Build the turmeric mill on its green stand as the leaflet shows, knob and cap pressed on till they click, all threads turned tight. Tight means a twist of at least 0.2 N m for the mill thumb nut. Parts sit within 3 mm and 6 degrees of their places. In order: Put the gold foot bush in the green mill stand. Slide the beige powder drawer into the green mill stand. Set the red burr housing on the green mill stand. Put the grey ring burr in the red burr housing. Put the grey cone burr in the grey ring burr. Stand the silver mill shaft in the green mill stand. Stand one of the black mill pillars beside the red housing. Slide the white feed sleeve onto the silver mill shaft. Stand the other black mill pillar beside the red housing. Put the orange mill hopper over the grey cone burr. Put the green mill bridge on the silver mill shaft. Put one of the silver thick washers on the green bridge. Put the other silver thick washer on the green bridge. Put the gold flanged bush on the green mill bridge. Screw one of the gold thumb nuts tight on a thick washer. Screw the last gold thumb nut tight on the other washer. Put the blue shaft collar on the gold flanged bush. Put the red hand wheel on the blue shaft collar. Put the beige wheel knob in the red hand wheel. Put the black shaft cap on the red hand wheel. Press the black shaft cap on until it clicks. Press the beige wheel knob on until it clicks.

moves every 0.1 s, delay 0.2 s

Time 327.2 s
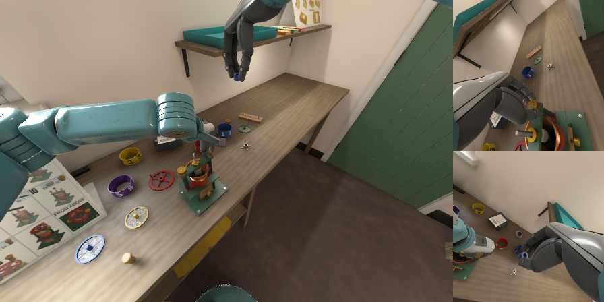C546 R506529342500600500450500586010t515535625i524560625m506559625e581504290 L484587335499600501480500402016t516470624i524439625m507439625e407542295 E500545

L500499500500524500500
L500499500500517500500
hold
hold
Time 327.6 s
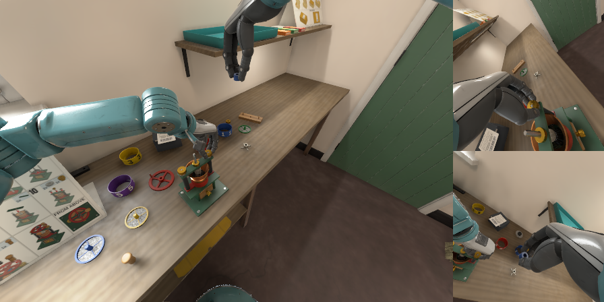C546 R506529342500600500450500586010t515535625i524560625m506559625e581504290 L484587335500600500445500417016t516470624i525440625m506439625e401543292 E500545

hold
L500500500500510500500
L500500500500521500500e494497496
L499499500500527500500
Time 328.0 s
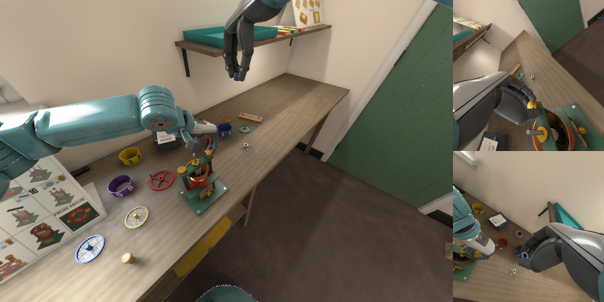C546 R506529342500600500450500586010t515535625i524560625m506559625e581504290 L484587335500600500442500418016t516470624i525440625m506439625e400543291 E500545

L499499500500527500500
L500500500500527500500
L500500500500527500500
L500499500500527500500t500470488m499516492
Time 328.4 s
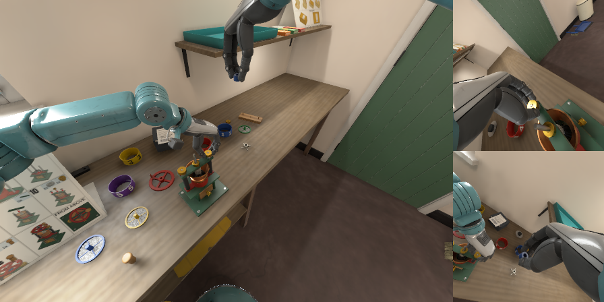C546 R506530342500600500450500586010t515535625i524560625m506559625e581504290 L484587335500600500416500446016t517470624i525440625m506439625e399544290 E500545

L499499500500527500500
L499500500500527500500
L499500500500525500500
L500499500500516501500
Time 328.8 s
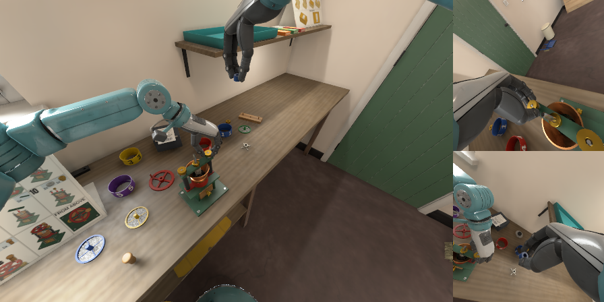C546 R506530342500600500450500586010t515535625i524560625m506559625e581504290 L484587335501600500402501482016t516470624i525440625m506439625e402547292 E500545

hold
Rt502508497m500498500
L499499500500500500500
hold
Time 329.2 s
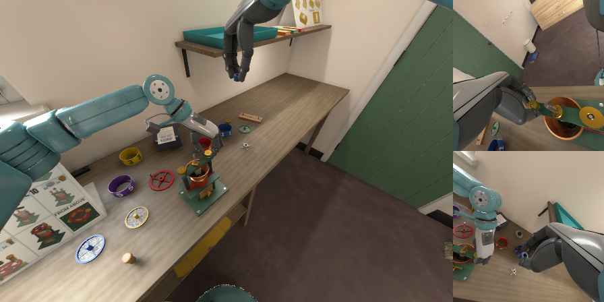C546 R506530342500600500450500586010t515535625i524560625m506559625e581504290 L484587335500600500400500500016t516470624i525440625m506439625e405548294 E500545

hold
L499500500500508500500
L499500500500516500500
L499499500500520500500
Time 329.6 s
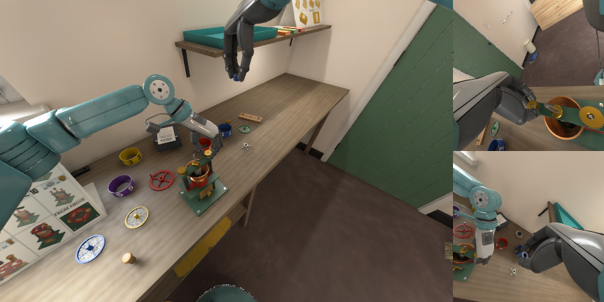C546 R506530342500600500450500586010t516535624i524561625m506559626e581504290 L484587335500600500400500500016t516470624i525440625m506439625e405548294 E500545

L499499500500521501500
L500500500500521501500
L499499500500519500500e517496507
L499499500500512500500
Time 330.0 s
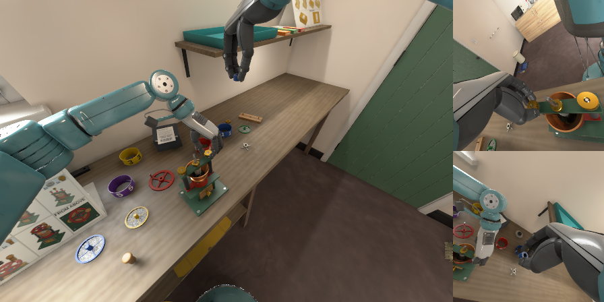C546 R506530342500600500450500586010t516535624i524561625m506559626e580504290 L484587335500600500404500529016t516470624i525440625m506439625e413548297 E500545

hold
Rt500507498
hold
hold
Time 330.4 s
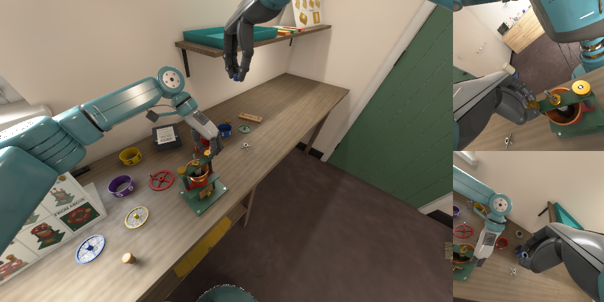C546 R506530342500600500450500586010t516535624i524561625m506559626e580504290 L484587335500600500409500542016t516470624i525440625m506439625e415548298 E500545

Lt500484495i498507497m500509496
Lt500499500i500501500m500501500
Lt500501500i500499500m500499500
Lt500502500i500499500m500499500
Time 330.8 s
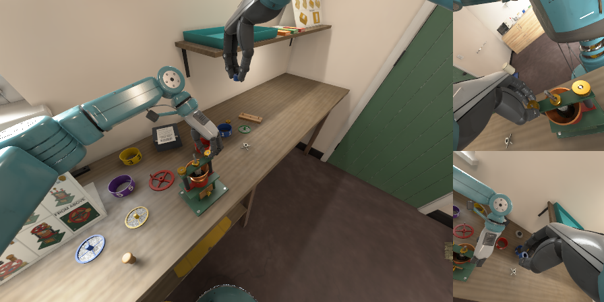C546 R506530342500600500450500586010t515535624i524561625m506559626e581504290 L484587335500600500409500542017t516471624i525439625m506438625e415548298 E500545

Li500498500m500498500
Lt500502500i500498500m500498500
Lt500507500i500491500m500492500
Lt499507500i499492500m500490499
Lt499505500m500493500
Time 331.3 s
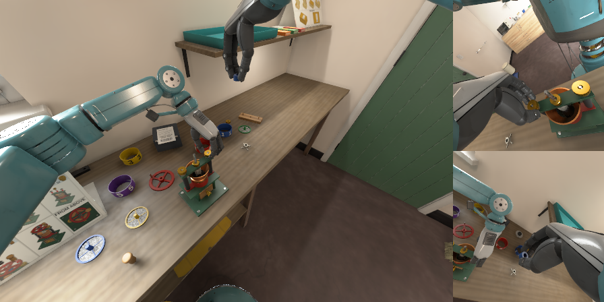C546 R506530342500600500450500586010t515535624i524561625m506559626e581504291 L484587335500600500409500542022t516473624i525436625m506435626e415547298 E500545

Lm500498500
hold
Rm500497498
hold
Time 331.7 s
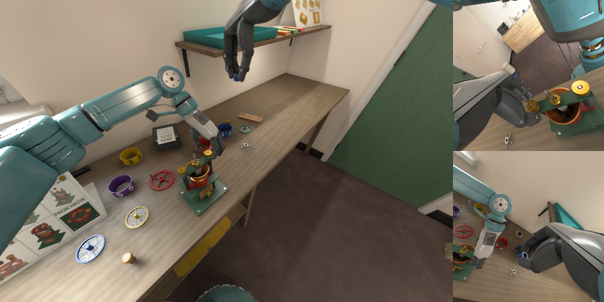C546 R506530342500600500450500586010t515535624i524561625m506559626e581504291 L483587335500600500409500542036t515479624i524428625m506427625e415547298 E500545

hold
L500500500500483500500
L500500500500465500500
L499500500500455500500e464496485
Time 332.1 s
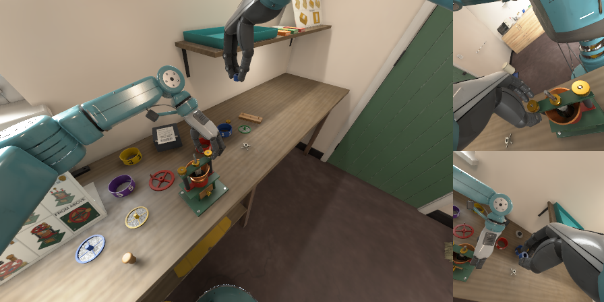C546 R506530342500600500450500586010t515535624i524561625m506559625e581504291 L484587335500600500409500540036t515479624i524428625m506428625e415547298 E500545

L500500500500454499500
L500500500500455499500
L500500499500455499500
L500499500500455500500
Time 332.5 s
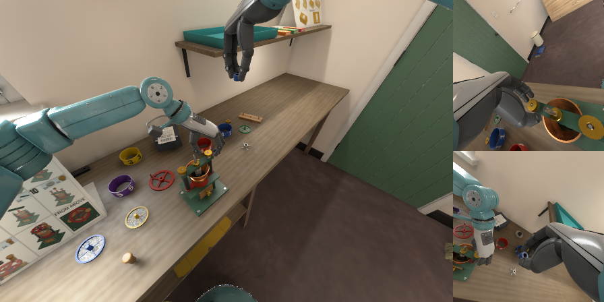C546 R506530342500600500450500586010t515535624i524561625m506559625e581504290 L483587335499600500404499472036t515479624i524428625m506428625e401545292 E500545

L500499500500455500500
L501500500500454499500
L501500500500454499500e515494509
L500499501500454500500
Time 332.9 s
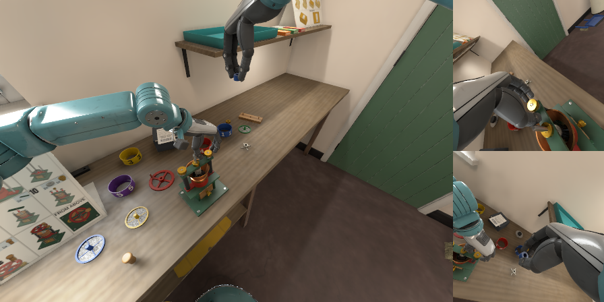C546 R506530342500600500450500586010t515535624i524561625m506559625e581504291 L483587335500600500440499420036t515479624i524428625m506428625e400542291 E500545

L500499501500454500500
L501500501500454500500
L500500501501457500500e536498514
L500500500501473500500
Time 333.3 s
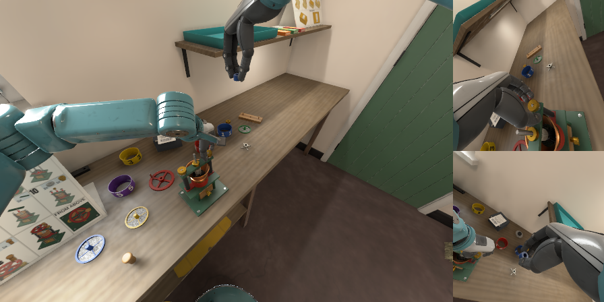C546 R506530342500600500450500586010t515535624i524561625m506559625e581504291 L483587335500600500493500400036t515479624i524428625m506428625e407541295 E500545

L500500499500489500500
hold
hold
hold
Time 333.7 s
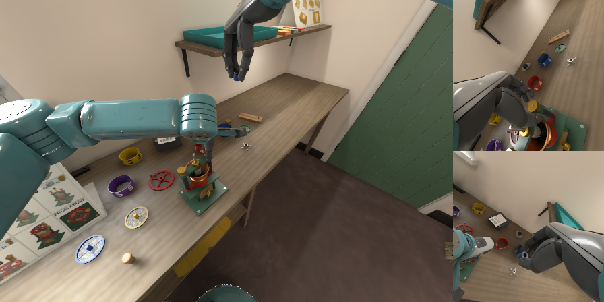C546 R506530342500600500450500586010t515535624i524561625m506559625e581504290 L483587335500600500526500403036t515479624i524428625m506428625e417540299 E500545

hold
Lt500496500i500502500m500503500
Lt500494500i500505500m500505500
Lm500505500
Lt500495500i500505500m500505500
Lt500496500i500505500m500505500
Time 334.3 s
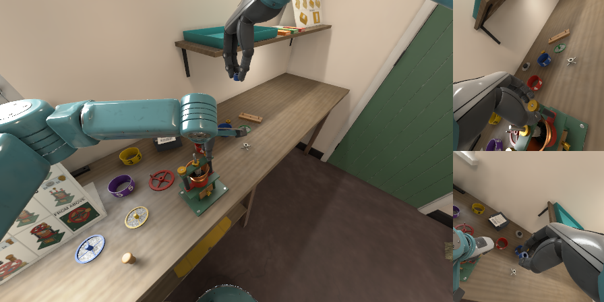C546 R506530342500600500450500586010t515535624i524561625m506559625e581504290 L483587335500600500526500403029t515475624i524431625m506431625e417540299 E500545

Lt500496500i500505500m500505500
Lt500501500i500505500m500505500
Li500503500m500505500
Lt500494498i499503499m500502499
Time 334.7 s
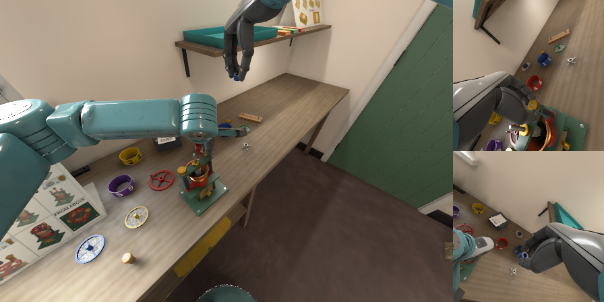C546 R506530342500600500450500586010t515535624i524561625m506559625e581504290 L483587335500600500526500403020t515472625i524436626m506437626e417540299 E500545

Lt501480494i498507497m500507496
Lt503469489i498513496m499512494
Lt504467487i498515495m499514493
Lt504472489i498514495m499513494
Lt504479493i498511496m500510496
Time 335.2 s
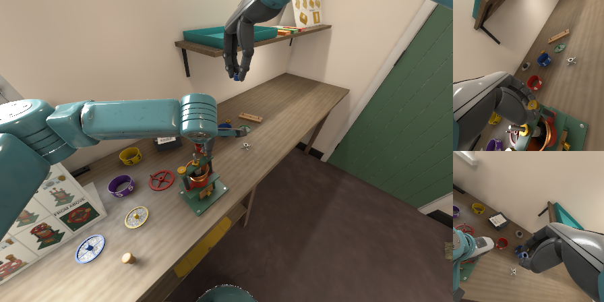C546 R506530342500600500450500586010t515535624i524561625m506559625e581504290 L483587335500600500525500403017t514470624i524438625m506438625e417540299 E500545

L500500501500502500500
L500500501500510500500
L500500501500518500500t504476491
L501500501500523500500t504473490i497513495m499511495
L501500500500524500500t503470488i497515495m499512495
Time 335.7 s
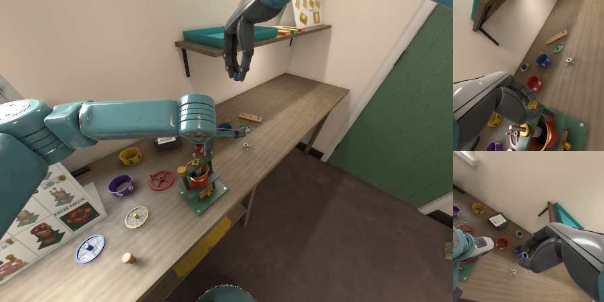C546 R506530342500600500450500586010t515535624i524561625m506559625e581504291 L483587335500600500517500401016t516470624i524438625m506439625e414540298 E500545

L501500500500525500500t502469487i497516494m499512494
L501500500500525500500t501469487e483498492
L501500500500525500500
L501500500500525500500
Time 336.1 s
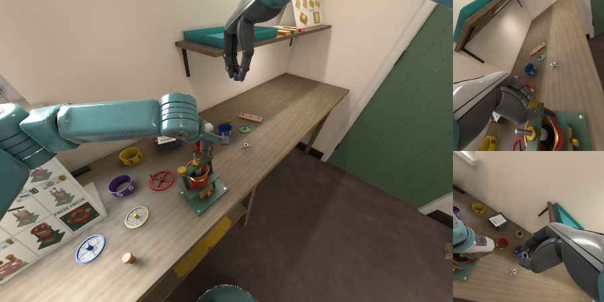C546 R506530342500600500450500586010t515535624i524561625m506559625e581504290 L483587335500600500482500402015t518469624i524437625m505441624e406541295 E500545

L501500500500525500500
L501500500500523500500t499470488i498517494m500510495
L501499500500515499500
hold
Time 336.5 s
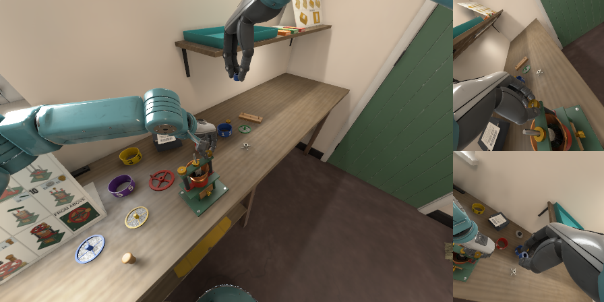C546 R506530342500600500450500586010t515535624i524561625m506559625e581504290 L483587335500600500453500412015t518469624i523437625m505441624e402541292 E500545

hold
hold
L502500499500509501500t498470487m501510495
L502500499500518501500
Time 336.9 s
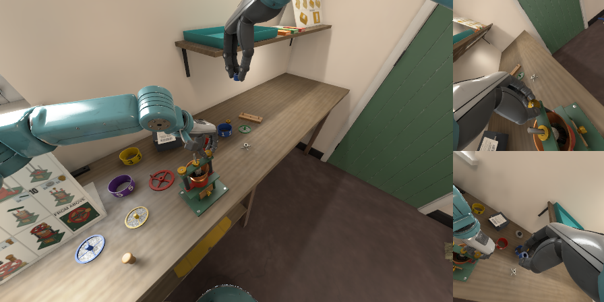C546 R506530342500600500450500586010t515535624i524561625m506559625e581504290 L483587335501600500442501418015t518469624i524437626m505441624e400541291 E500545

L501500499499522500500
L502500498499522500500
Rt499506498i499494498 L502500498500523500500
L502500498500523500500t498471487i497518493
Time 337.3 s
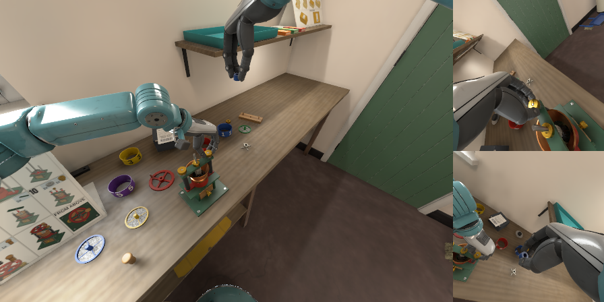C546 R506530342500600500450500586010t515535624i524561625m506559625e581504290 L483587336500600500425500434015t517469624i524436626m506441624e398542290 E500545

L502500497499523500500e505501503
L502499497499522500500
Rt501508498 L502499497500515500500
Lt496471488m499509496
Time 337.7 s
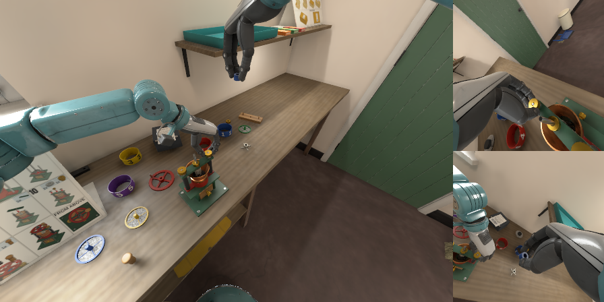C546 R506530342500600500450500586010t514534624i524560625m506559625e581504290 L483587336500600500410501456015t517469624i523436626m506441624e399543290 E500545

hold
L502499497499501501500
hold
hold
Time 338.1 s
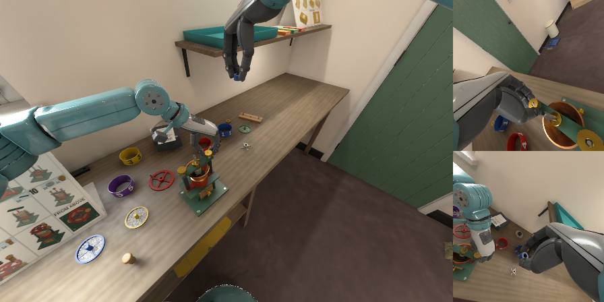C546 R506530342500600500450500586010t514534624i524560625m506559625e581504290 L483587336501600501405501468015t517469624i523435626m505442625e400544291 E500545

L501500497499511500500
L501500497499522501500
L501500497500528501500
L501499497500527500500t497478492i498515495m501506497
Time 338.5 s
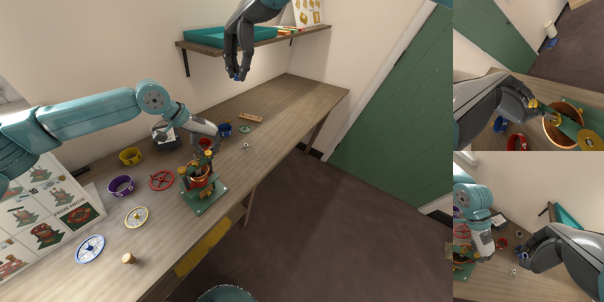C546 R506530342500600500450500586010t514534624i524560625m506559625e581504290 L483587336501600500404501472015t517469624i523435626m505442624e400544291 E500545

Rt502508498 L502499497499518500500t497493498i499505499m501502499
Lt498501500i499500500m500499500
Lt496502500i500499500m500497500
Lt496502500i500498500
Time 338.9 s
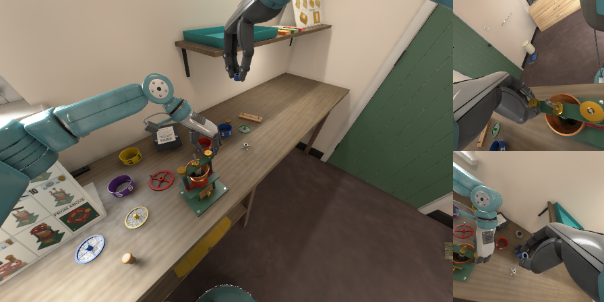C546 R506530342500600500450500586010t514534624i524560625m506559625e581504290 L483587336501600501400501504014t521468624i524435626m505443624e405546294 E500545

Lt498502499m500496500
Lt499505500i500495500m500491501
Lt498508500i500493500m501486501
Lt498507500i500496499m502487500
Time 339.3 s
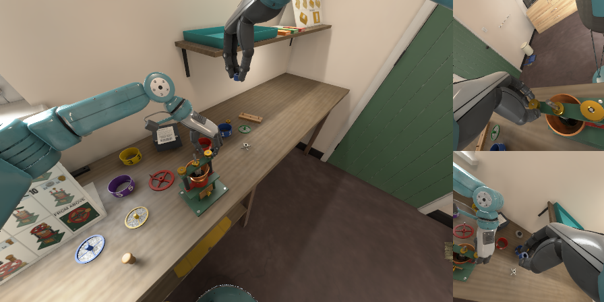C546 R506530342500600500450500586010t515534624i524560625m506559625e581504290 L484587336501600500400501506021t517472624i523433626m504440625e406546294 E500545

Lt499504500m502494500
Lt499501500
Lm500502500
Lm500501500
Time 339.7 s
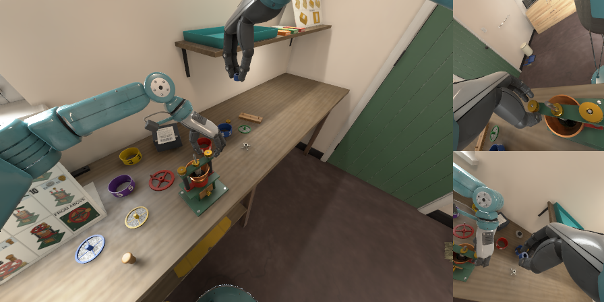C546 R506530342500600500450500586010t515534624i524560625m506559625e581504290 L484587335500600500400500506038t516479624i523428625m506426625e406546294 E500545

Lt500499500
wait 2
L500491500
L499483500500499500500
L499478500500495500500
L497480500499489500500e492485497
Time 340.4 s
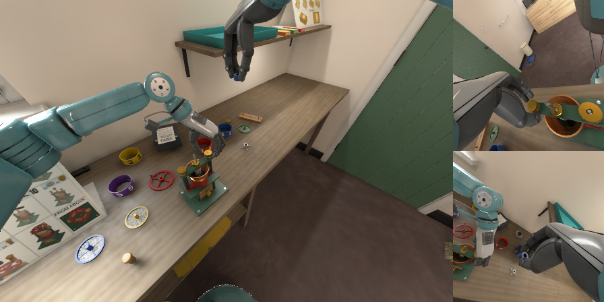C546 R506530342500600500450500586010t515534624i524560625m506559625e581504290 L484585335500600500400500506036t515479624i523428625m506428625e406545294 E500545

L491484501498484500500
L486489501498482500500
L482495501498481500500
L480501500498480500500
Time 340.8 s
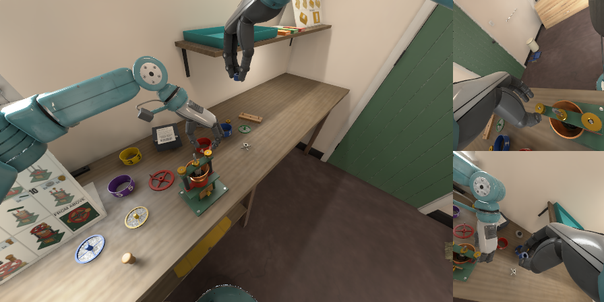C546 R506529342500600500450500586010t515534624i524560625m506559625e580504290 L481577335500600498401500489036t515479624i523428625m506428625e401540292 E500545

L480505500498480499500
R499501500 L481508501499481499500
R494507497 L481509501499481499500
R488514494 L482510500498480499500
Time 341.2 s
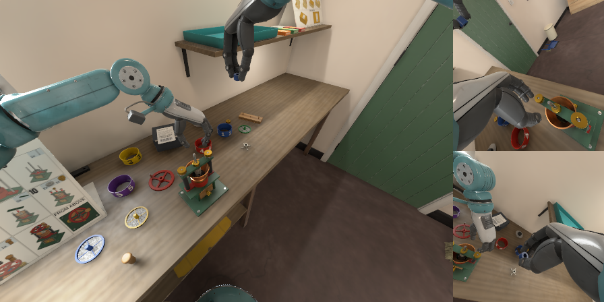C546 R506529342500600500450500586010t515534624i524560625m506559625e581504290 L474577335502600496406500465036t515479624i523428625m506428625e394539288 E500545

R482522491 L482510500498480499500
R477528488 L482511501498481499500e486498487
R472534486 L482511501499481499500
R468537484 L483511500499480499500
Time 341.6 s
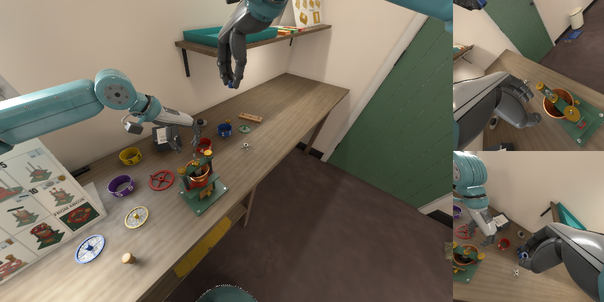C546 R501535340500600500450500586010t515534624i524560625m506559625e579505292 L467581335504600495420500440036t515479624i523428625m506428625e387540282 E500545

R467539484e480507508 L483511500499480499500
R468539484t503508498i499495499 L483512500499480498500
R471538485 L483512500499481498500
R475536487 L483513500499481498500
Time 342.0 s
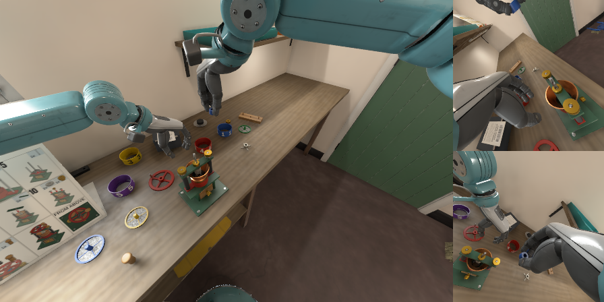C546 R487552332501600500450500587010t515534624i524560625m506559625e570509296 L459586336508600495443500418036t515479624i523428625m506428625e381541275 E500545

R480531490 L483512500499480499500
R484526492 L483512500499480499500
R490520494t500507498m500498500 L483512500499480498500
R494515497500501500500e494505502 L483512500499480498500
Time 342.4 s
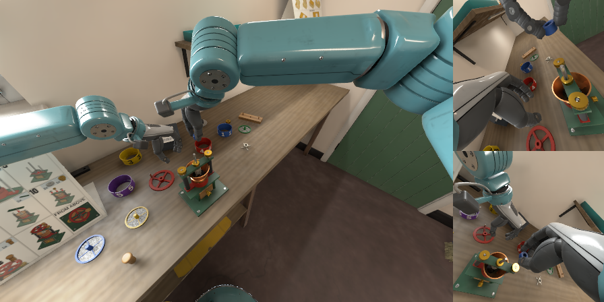C546 R477566327500600500450500586010t517535624i524561626m506559625e562514299 L452592336512599496468500405036t515479624i523428625m506428625e378543271 E500545

R498509499e498500500 L484512500500481498500
R499503500 L483512500500481498500
L483512499500480498500
L484512500500480499500
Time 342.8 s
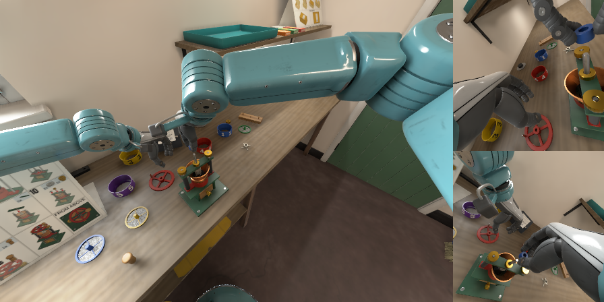C546 R475571326500600500451500587010t516535624i524561626m506559625e560515299 L446596336515599499492500400036t515479624i523428625m506428625e377545269 E500545

L484512500500480499500
L483512500500481498500e500504498
L483512499501481498500e500503498
Rt499507498m500498499 L483512499501481499500e500504499
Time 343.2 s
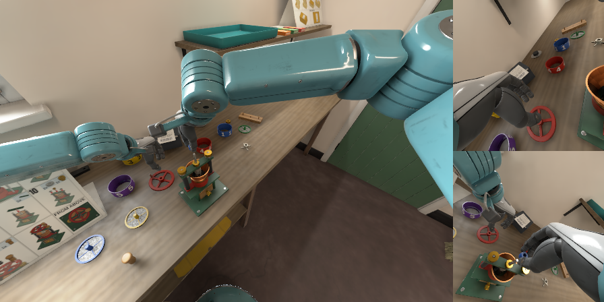C546 R475571326500600500450500587010t516535624i524561626m506559625e560515299 L439601336517598503521500402036t515479624i523428625m506428625e376548267 E500545

L486512499501482499500e501505501
L488510500501485499500
L493506500500491499500
hold
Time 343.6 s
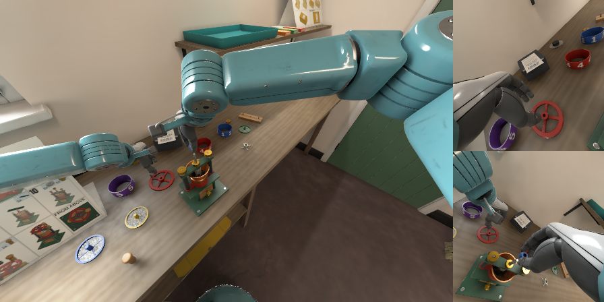C546 R475571326500600500451500587010t516535624i524560626m506559625e560515299 L432606336518598509546500411036t515479624i523428625m506428625e375549266 E500545

L500500500500499500500
hold
hold
R500501500
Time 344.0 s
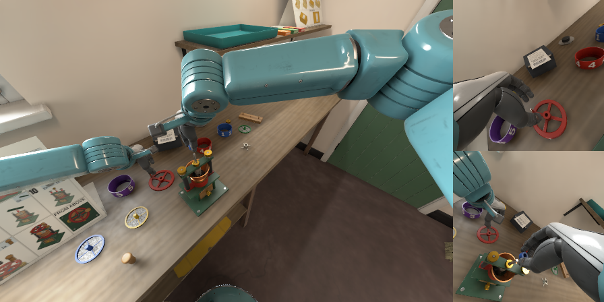C546 R475571326500600500451500587010t515535624i524560626m506559625e560515299 L430607336518598511554500416036t515479624i523428625m506428625e376550267 E500545

R501504500500500501500
R501506500
R501506500
R501505499499499500500
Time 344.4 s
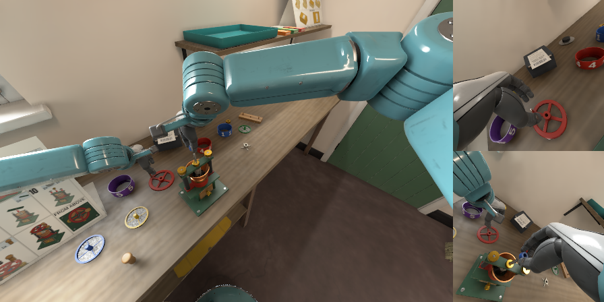C546 R475572326500600500451500587010t515535624i524560626m506559625e561515299 L430607336518598511554500416036t515479624i523428625m506428625e376550267 E500545

R501505499
R500506500500500501500
R500506500500500501500
R500506500
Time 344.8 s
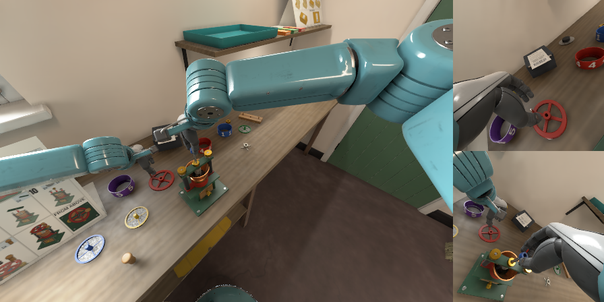C546 R476574326499600499450501587010t515535624i524560626m506559625e561517299 L430607336518598511553500416036t515479624i523428625m506428625e376550267 E500545

R500506500
R500506500
R500506500
R500506500
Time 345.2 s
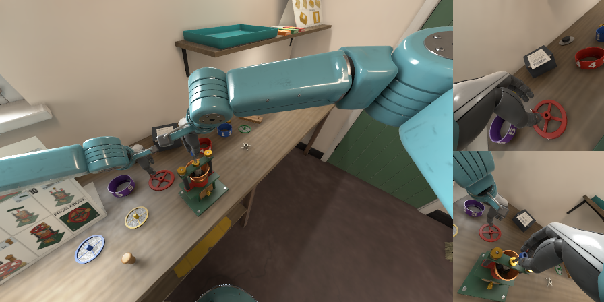C546 R476577326499600499450500587010t515535624i524560626m506559625e562519300 L430607336518598511553500416036t515479624i523428625m506428625e376550267 E500545

R500506500
R500506500
R500506500
R500506500
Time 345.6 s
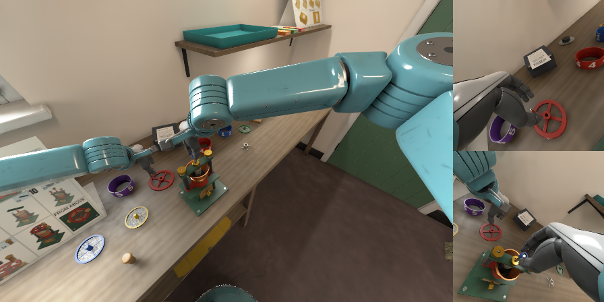C546 R476579326499600499450500586010t515535624i524560626m506559625e562520300 L430607336518598511554500416036t515479624i523428625m506428625e376550267 E500545

R500506500
R500506500
R500506500
R499506500
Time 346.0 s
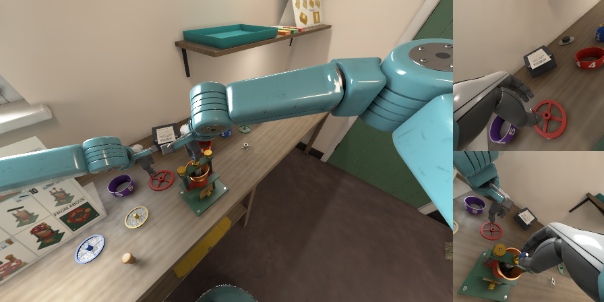C546 R476582326499600499450500587010t515535624i524560626m506559625e562521301 L430607336518598511553500416036t515479624i523428625m506428625e376550267 E500545

R499506499
R500506500
R500506500
R500504500t500503499i499497499m500499499
